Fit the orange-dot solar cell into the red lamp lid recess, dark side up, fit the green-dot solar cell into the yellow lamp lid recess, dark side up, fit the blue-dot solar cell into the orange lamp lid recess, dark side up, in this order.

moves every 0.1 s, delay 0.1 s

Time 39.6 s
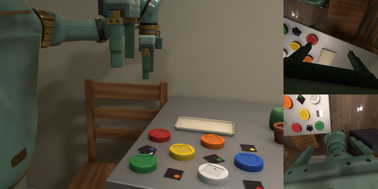C516 R492520387500600501485501401110e469470318 L507545477500600501515499599110e460511528

hold
L500501496500498501500
L501503489499495502500
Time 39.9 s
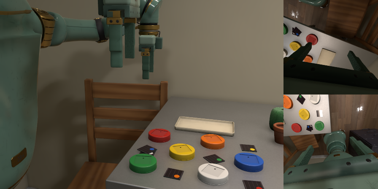C516 R492520387500600501485501401110e469470318 L507545477500600501515499599110e460511528

L503506480498491503500
R499499500 L504509472497487505500
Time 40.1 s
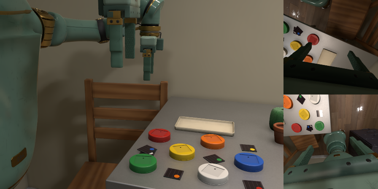C516 R492521388500600501485501401110e469470318 L507546474498600499510501600110e462511527

L505511466497485506500
L505512464496484506460
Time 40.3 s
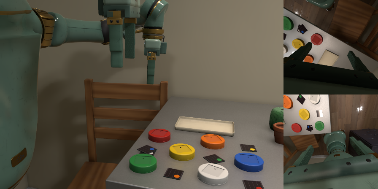C516 R492520388500600501485501401110e469470318 L508548468494600497499503600110e467512524

L505512463496483506460
L505512464496483506460
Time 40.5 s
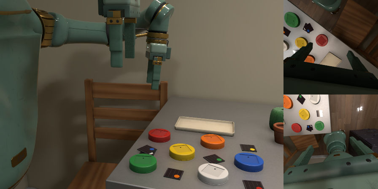C516 R492520388500600501485501401110e469470318 L509551460490599493487505599089e472513520

L506512464496483505480
L505512463496483506500e517513480
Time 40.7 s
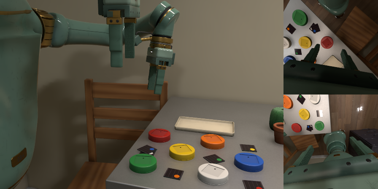C516 R492520388500600501485501401110e469470318 L511554452487599489474507596054e476515515

L505511463496483506500
L506511463496483506500
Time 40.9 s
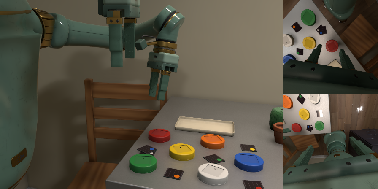C516 R492520388500600501485501401110e469470318 L512556444484597485462508592054e480517511

L506512463496483505500
L506512463495483505500
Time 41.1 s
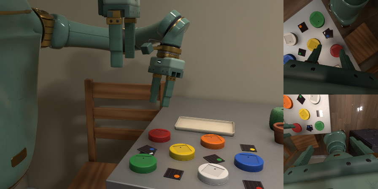C516 R492520388500600501485501401110e469470318 L514559436481596480450508586054e484519506

L506512464495483506500
L507512464496483506500
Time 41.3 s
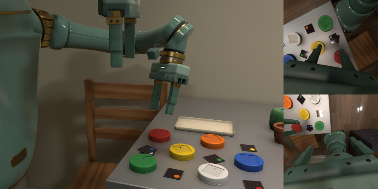C516 R492520388500600501485501401110e469470318 L515562428480595475439508579054e486522502

L507512463496483506500e509515478
L507511463496483505500e507516478
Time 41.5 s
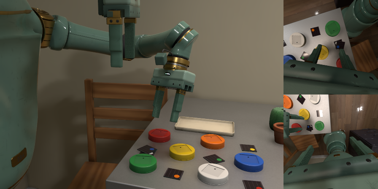C516 R492520388500600501485501401110e469470318 L516564423479594471432507573054e489524497

L506513464495483505500
L507514465495483505500
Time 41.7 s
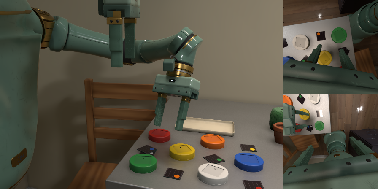C516 R492520388500600501485501401110e469470318 L518567413479591465421505561054e491527492

L506517469496484506500
L505519474496485505500
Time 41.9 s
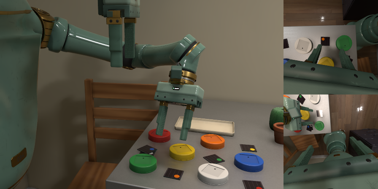C516 R492520388500600501485501401110e469470318 L519570407480590461415504553054e491530488

L504517482497488503500
L503511490498492502500
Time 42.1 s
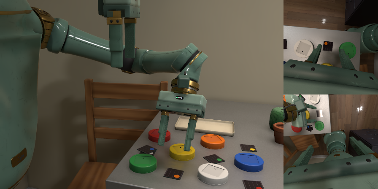C516 R492521387500600501485501401110e469470318 L521575400480587456409501541054e492533484

L501506495
hold
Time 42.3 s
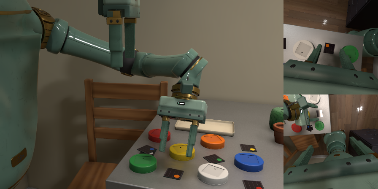C516 R492520388500600501485501401110e469470318 L521577399481587454407499537054e491535483

hold
hold
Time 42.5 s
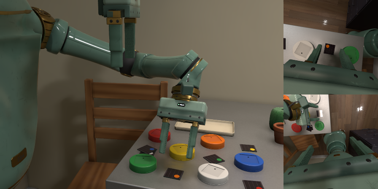C516 R492520388500600501485501401110e469470318 L521577398481587454407500537054e491535482

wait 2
L499499501
hold
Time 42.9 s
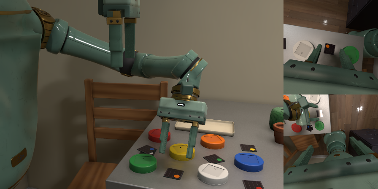C516 R492520388500600501485501401110e469470318 L521577398482587454407500537054e491535482

hold
L500501500
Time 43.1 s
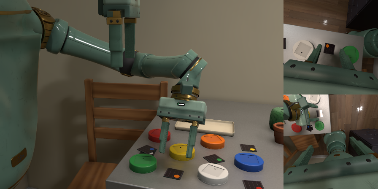C516 R492520388500600501485501401110e469470318 L521577399482587454407500537054e491535483

L500506500500499500500
L500513500
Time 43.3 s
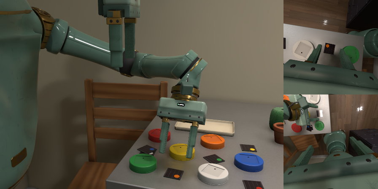C516 R492520388500600501485501401110e469470318 L521578399482587454407500537054e491535483

L500518501
L500520501
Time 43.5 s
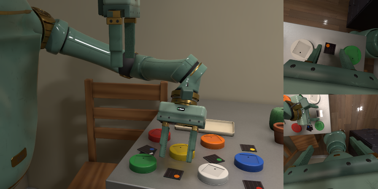C516 R492520388500600501485501401110e469470318 L521581399482587454407500536054e491537483

L500517501500499500500
L500511501
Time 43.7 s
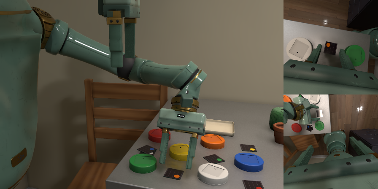C516 R492520388500600501485501401110e469470318 L521586399482587454407500536054e490539482

L500506500
L499503500
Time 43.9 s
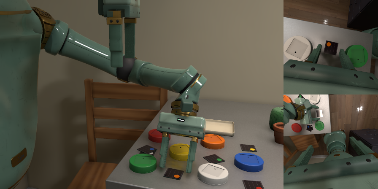C516 R492520388500600501485501401110e469470318 L522588399482587453407500536054e489540482

L499501500
hold
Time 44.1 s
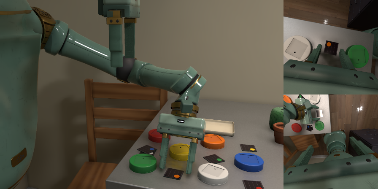C516 R492520388500600501485501401110e469470318 L522588399482587453406500535054e489541482

hold
L499501500500500500460
L499501500500500500460
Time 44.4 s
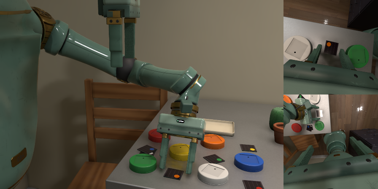C516 R492520388500600501485501401110e469470318 L522588399483587453406500535054e489541482

L499501500500500500460
L500501500500500500490
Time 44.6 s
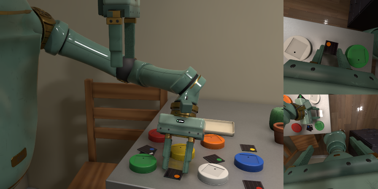C516 R492520388500600501485501401110e469470318 L522588399483587453406500535039e489541482

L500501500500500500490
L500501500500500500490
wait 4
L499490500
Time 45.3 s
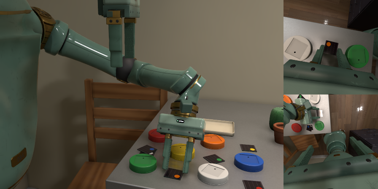C516 R492520388500600501485501401110e469470318 L522588399483586453406500535039e489541482

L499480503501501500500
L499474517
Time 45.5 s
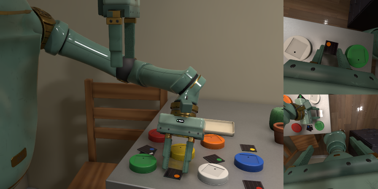C516 R492520388500600501485501401110e469470318 L522588399482586453406500535039e489540483

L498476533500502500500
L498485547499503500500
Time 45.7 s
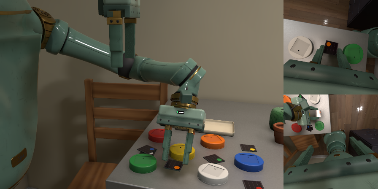C516 R492520387500600501485501401110e469470318 L521581402482587454407500536040e490537485

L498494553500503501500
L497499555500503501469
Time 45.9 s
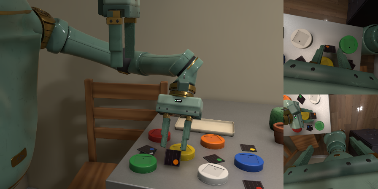C516 R492520388500600501485501401110e469470318 L521577411482587453407501538031e487535493

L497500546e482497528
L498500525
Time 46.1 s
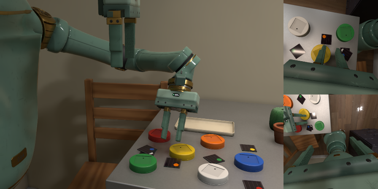C516 R492520388500600501485501401110e469470318 L521577423481587454408501539029e483533501

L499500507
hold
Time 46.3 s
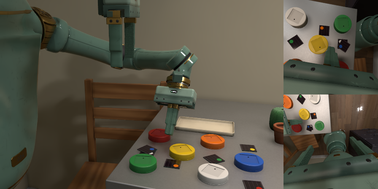C516 R492520388500600501485501401110e469470318 L520577429481587454408501540000e480533505

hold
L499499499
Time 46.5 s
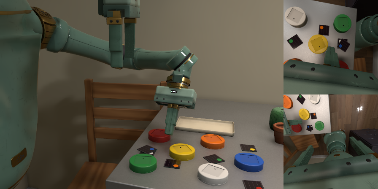C516 R492520387500600501485501401110e469470318 L520577429480587454408500540000e480533505

L500500493501498499500
L501500485503496499540
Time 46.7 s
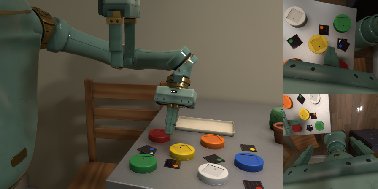C516 R492520388500600501485501401110e469470318 L520577429480587454408500540000e480533505

L501500475505495499540
L502501469505493498538
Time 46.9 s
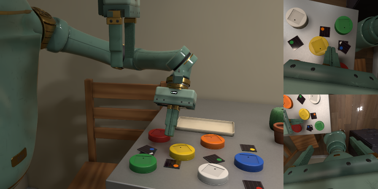C516 R492520388500600501485501401110e469470318 L520577426482588455407500538016e482533503

L502504469505492498500
L501507473505493498500
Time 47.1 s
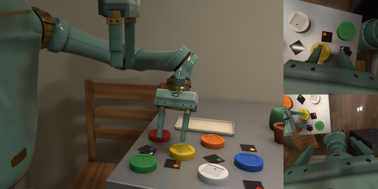C516 R492520388500600501485501401110e469470318 L521578420485589458406500533054e485533498

L501506480504495498500
L501504488502497499500
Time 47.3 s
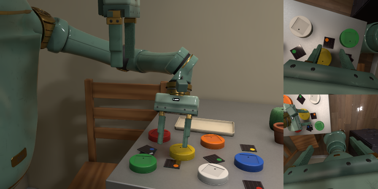C516 R492520388500600501485501401110e469470318 L521579415487591460404500529054e487533494

L500502495
hold
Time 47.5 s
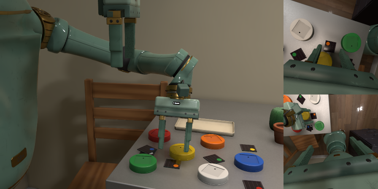C516 R492520388500600501485501401110e469470318 L522580411490592462403500526054e488534491

hold
hold
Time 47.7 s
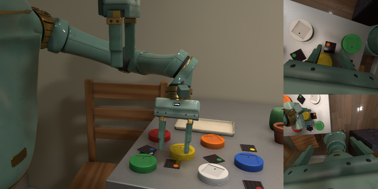C516 R492520388500600501485501401110e469470318 L522581410490592462403500525054e488534491

L500508500
L500516500
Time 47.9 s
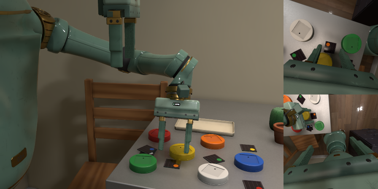C516 R492520388500600501485501401110e469470318 L522581411490592462403500525054e488534491

L500517500
L500512500
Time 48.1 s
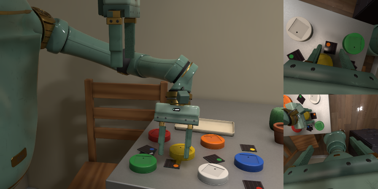C516 R492520388500600501485501401110e469470318 L522584411490592462403500526054e488536491

L499508500
L499504500
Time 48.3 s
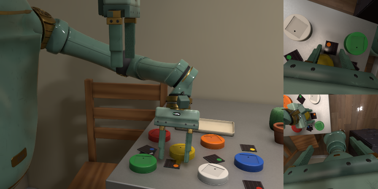C516 R492520388500600501485501401110e469470318 L522588411490592462403500526054e487537490

hold
hold
L500501500500500500460
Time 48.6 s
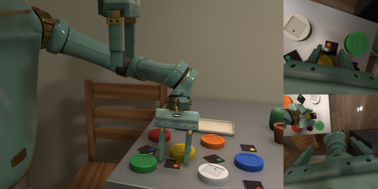C516 R492520388500600501485501401110e469470318 L522588411490592462403500526054e487538490

L500501500500500500460
L499501500501500500461
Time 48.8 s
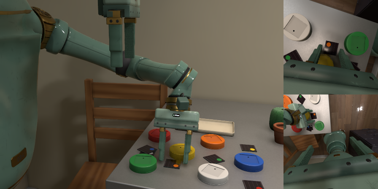C516 R492520388500600501485501401110e469470318 L522588411490592462403500526039e487538490

hold
hold
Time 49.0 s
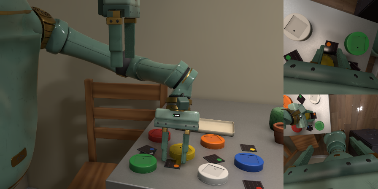C516 R492520388500600501485501401110e469470318 L522588411490592462403500526039e487538490

hold
L499490500
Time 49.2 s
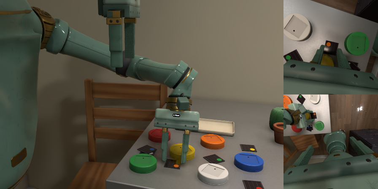C516 R492520388500600501485501401110e469470318 L522588411490592462403500526039e487537490

L499479503500501500500
L498474517500503500500
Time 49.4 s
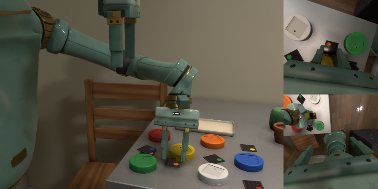C516 R492521388500600501485501401110e469470318 L522587411490592462403500525039e487537490

L497477534500505501500
L497485546500507501500
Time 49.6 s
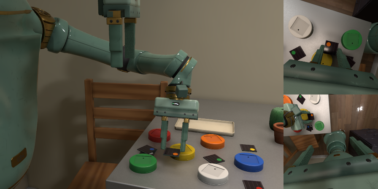C516 R492520387500600501485501401110e469470318 L521580415490592463404501528039e487534493

L497494552500507500500
L496500554500507500500e477496532
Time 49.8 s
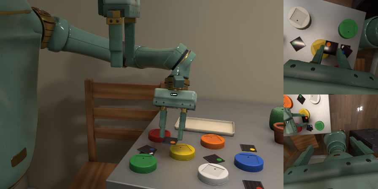C516 R492520388500600501485501401110e469470318 L521577426488592463406500533039e485531500

L496501555500507501500
L497503552500506501500
